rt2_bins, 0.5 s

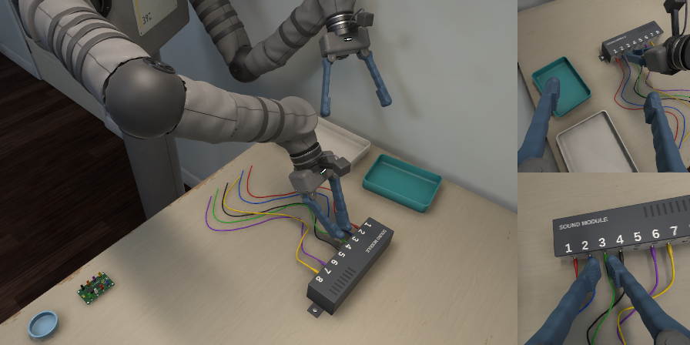R 611 -247 44, 52 -21 -83, -39 -92 -1, 10. L 584 -39 210, 38 -56 -73, -86 -52 -5, 124. Camera 625 -815 718, -23 69 -69, 95 32 0

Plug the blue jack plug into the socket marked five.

0 136 136 111 128 128 128 234 128 128 128 128 128 128 0
